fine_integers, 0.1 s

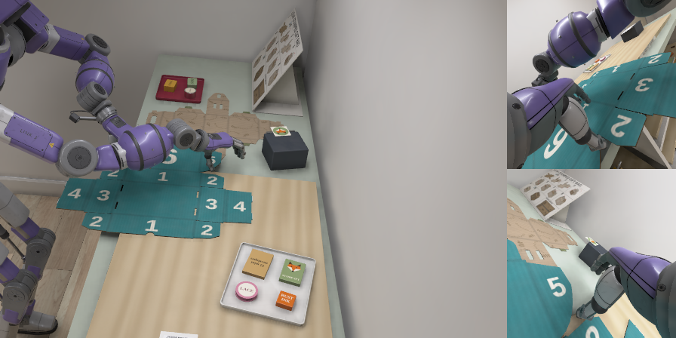R 698 88 53, 28 20 -94, 77 54 34, 80, tips 15 0 124, 21 94 125, 4 94 125, -12 95 122. L 414 32 51, 28 -20 -94, -77 54 -34, 55, tips 15 1 124, 15 -94 125, 6 -43 74, -10 -40 66. Base. Camera 715 -1323 1038, 4 81 -58, 99 2 10
69785,8836,5253,13611,26083,4618,7976,1502,-44,12400,2097,9450,12501,407,9415,12527,-1242,9513,12162,41414,3178,5128,-13569,26161,-4589,5453,1514,61,12409,1532,-9440,12533,621,-4345,7443,-991,-4014,6591,0,0,0

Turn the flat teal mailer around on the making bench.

69059,8488,4653,13619,26079,4626,8000,1516,-26,12397,2093,9453,12498,408,9431,12528,-1245,9496,12163,42143,2894,4629,-13566,26152,-4600,5465,1546,23,12436,1534,-9454,12532,619,-4319,7462,-1064,-4014,6605,9,-12,-4
